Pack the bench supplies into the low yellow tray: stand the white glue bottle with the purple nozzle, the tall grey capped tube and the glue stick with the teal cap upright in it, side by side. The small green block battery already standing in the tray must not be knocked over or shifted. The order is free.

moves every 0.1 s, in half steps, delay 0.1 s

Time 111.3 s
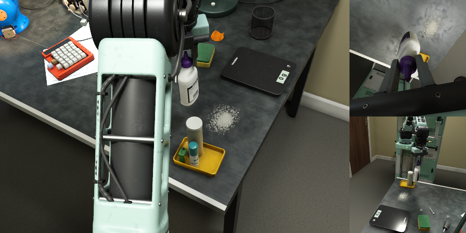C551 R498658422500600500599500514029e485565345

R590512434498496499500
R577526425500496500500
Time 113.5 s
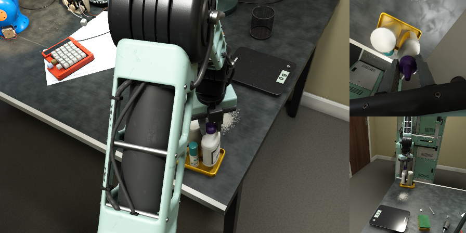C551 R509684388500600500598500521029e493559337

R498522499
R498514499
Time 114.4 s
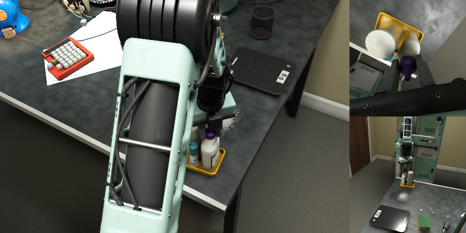C551 R508689388500600500598500522029e494562340

R501500498500500500500
R501500498
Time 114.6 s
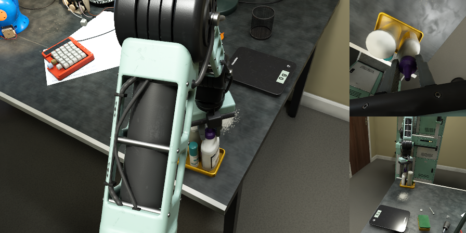C551 R508689389500600500598500522029e493562341

hold
hold
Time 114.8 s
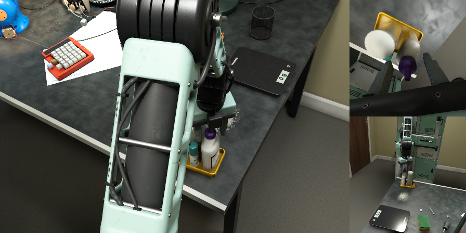C551 R509690388500600500598500522055e494562340

hold
hold
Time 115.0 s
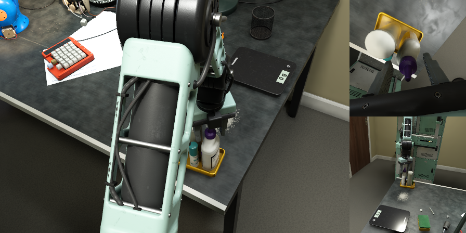C551 R508690388500600500598500522055e494562340

R499478497
R499456497500500500540
R501428490500500500540
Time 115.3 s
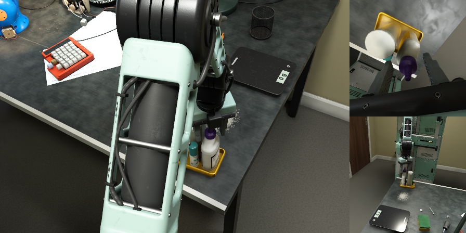C551 R508689388500600500598500522055e493561340

R503416480500500500540
R507414462501500498540
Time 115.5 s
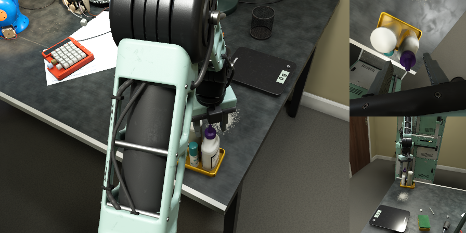C551 R509682388500600500598500522055e493558336

R508424452500500500540
R507442456498500499537
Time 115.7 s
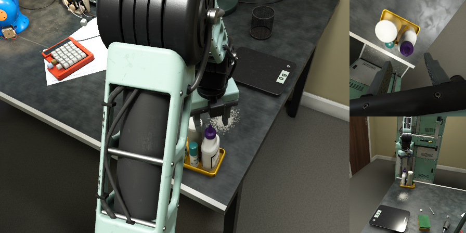C551 R509674385500600500598500522073e491553329

R503458472
R500478487
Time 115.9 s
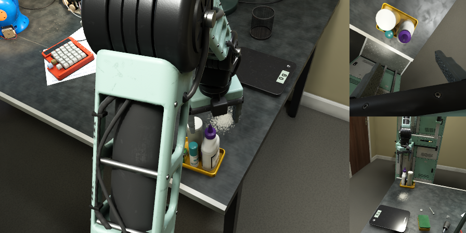C551 R510668380500600500598500522095e490549323

R500490494
hold
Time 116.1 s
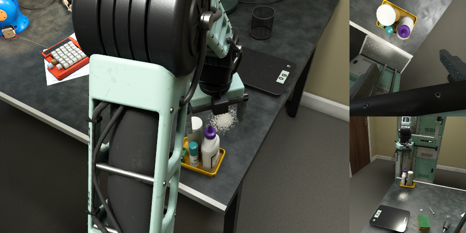C551 R510665379501600500598500522110e490547321

hold
hold
hold
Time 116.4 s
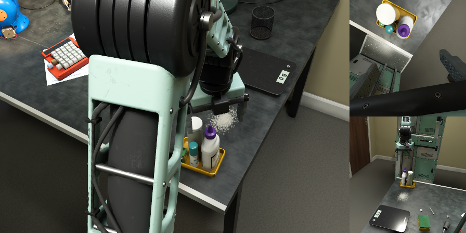C551 R511665379500600499598500522110e490547321

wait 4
R497500501
hold
hold
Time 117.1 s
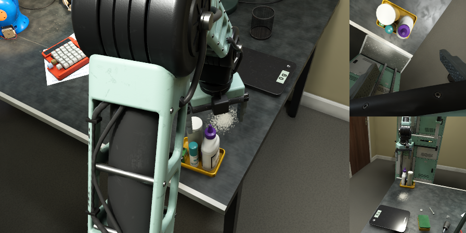C551 R511665379500600499598500522110e490547321

hold
hold
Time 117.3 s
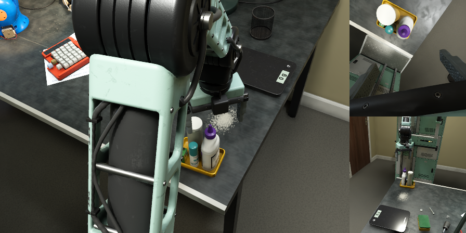C551 R510665379500600499598500522110e490547321

hold
hold
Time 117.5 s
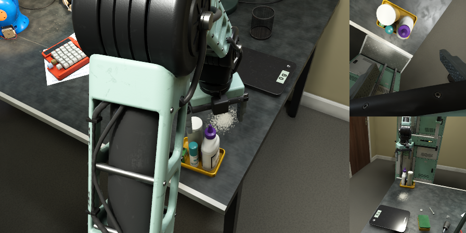C551 R510665379500600499598500522110e490547321

hold
hold
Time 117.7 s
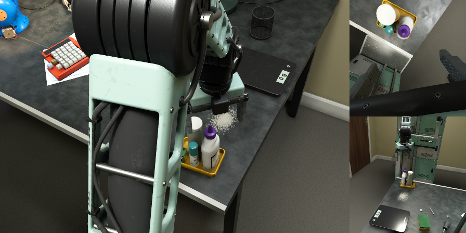C551 R510665379500600499598500522110e490547321

hold
hold
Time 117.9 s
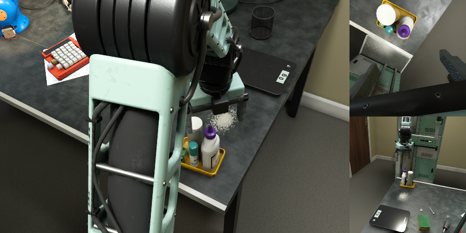C551 R510665379500600499598500522110e490547321

done
